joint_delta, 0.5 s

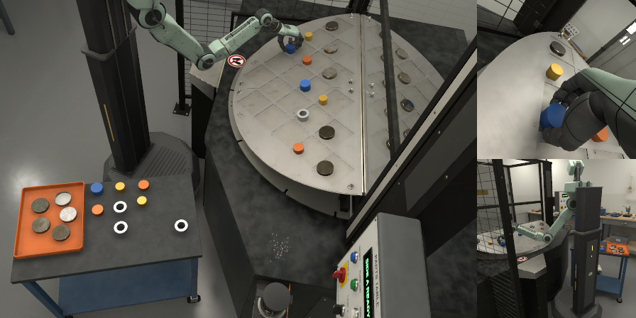R joints -54 32 85 -17 -68 11, 549 570 937, 26 6 -96, 73 64 24, 42, tips 20 26 149, 31 86 150, 8 87 150, -13 51 67. Torso joints 624. Base. Camera 842 -1142 2292, -15 56 -81, 92 39 9

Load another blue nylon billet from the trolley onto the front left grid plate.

R498504523502471493513t500491500i500508500m500508500r500499504 B500500500
